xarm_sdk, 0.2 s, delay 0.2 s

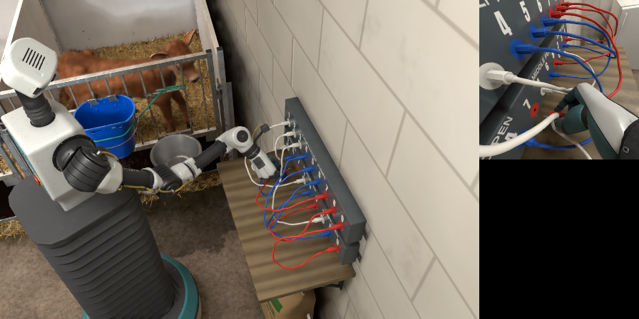R 627 -317 83, 68 -16 -72, -42 -88 -21, 2, tips 13 35 125, 16 57 127, 7 46 63, -11 44 55, -22 42 51. Base. Camera -142 -1088 1350, 40 54 -74, 76 -64 -5
arm.set_servo_cartesian([626.6, -317.4, 83.0, -164.0, -41.7, -36.2])
arm.set_gripper_position(16)
arm.move_thumb(12.6, 34.7, 124.6)
arm.move_index(16.4, 57.5, 126.7)
arm.move_middle(6.5, 45.6, 62.8)
arm.move_ring(-10.6, 43.5, 55.4)
arm.move_little(-22.1, 41.6, 50.6)
base.move(0.0, 0.0, 0.0)

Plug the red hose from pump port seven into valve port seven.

arm.set_servo_cartesian([636.5, -321.4, 80.1, -163.8, -41.6, -36.2])
arm.set_gripper_position(0)
arm.move_thumb(17.8, 59.9, 114.5)
arm.move_index(21.1, 31.3, 114.6)
arm.move_middle(6.5, 45.6, 61.8)
arm.move_ring(-10.8, 43.7, 55.2)
arm.move_little(-21.5, 41.3, 50.9)
base.move(0.1, -0.1, 0.0)
